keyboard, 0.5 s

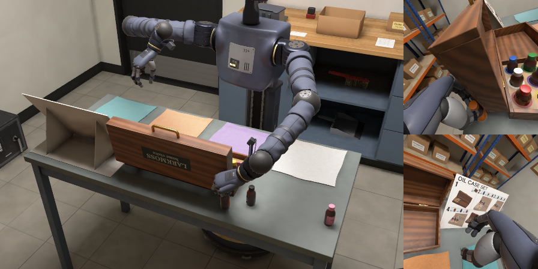R -243 802 1592, 0 100 0, -87 0 -50, 30, tips 15 24 125, 24 70 126, 6 70 126, -10 40 66, -22 39 59. L 66 992 1128, 0 95 30, 100 0 -1, 13, tips 15 -32 124, 24 -61 125, 6 -59 126, -10 -42 56, -22 -42 50. Base. Camera 1885, -1 56 83, 100 1 0

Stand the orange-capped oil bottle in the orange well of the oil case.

L> d41 r23 s21 q1 x13 thumb 1 -6 -3 index 0 2 0 middle 0 2 -1
